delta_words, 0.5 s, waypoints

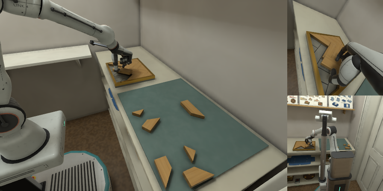R -153 420 840, 1 100 0, 41 0 91, 22, tips 24 37 155, 24 95 157, 9 64 89, -14 60 80, -31 59 73. Base. Camera 1326, 0 61 79, 100 0 0

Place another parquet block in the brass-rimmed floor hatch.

R left 4 down 12 away 4 tipaway 1 tipleft 1 close 16t501515495i502486494m500500500r500500500l501500500 B500500500
